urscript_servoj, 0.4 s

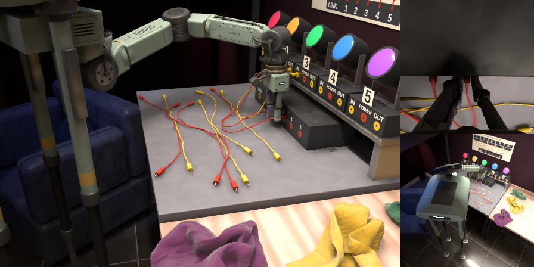R joints -12 104 92 93 -100 -84 -51, 691 -317 46, 7 -4 -100, -49 -87 0, 15. Torso joints 619. Base. Camera -224 -979 516, 60 67 -44, 75 -66 0
servoj([-0.2173, 1.8112, 1.6141, 1.6201, -1.7455, -1.4637, -0.8897])
rq_move(223)
set_torso([0.619])
set_base([0.000, 0.000, 0.0000])

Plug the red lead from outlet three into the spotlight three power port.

servoj([-0.2336, 1.8147, 1.6077, 1.6498, -1.7398, -1.4559, -0.9019])
rq_move(199)
